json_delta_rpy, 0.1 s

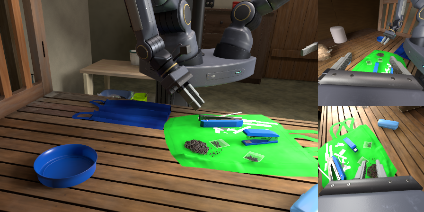R 308 -269 151, 61 40 -68, 51 -86 -4, 27. L 454 101 299, -6 -97 -24, -99 8 -7, 110. Camera 830 -762 427, -77 52 -38, 55 84 3

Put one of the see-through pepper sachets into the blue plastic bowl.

{"right": {"position": {"x": 0.3, "y": 11.3, "z": -14.0}, "rotation": {"roll": -2.0, "pitch": 1.9, "yaw": 2.6}}}
